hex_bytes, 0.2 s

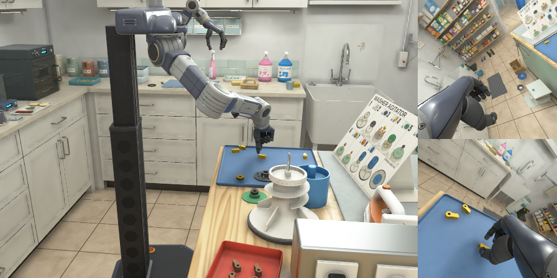R 211 589 1515, 0 100 0, 33 0 94, 9, tips 15 30 125, 15 64 126, 6 43 74, -10 40 66, -21 40 59. L 35 229 2024, 0 100 0, -100 0 -2, 40, tips 15 -19 124, 21 -74 125, 4 -75 125, -12 -75 122, -27 -77 109. Base. Camera 635, 0 34 94, 100 0 0

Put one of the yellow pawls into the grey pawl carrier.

7D27F886E7FD7F682BEA47FF8168008067DC80080080080080080080080080080080080080080080080094E800800800800800800800800800800800800800800800800800800
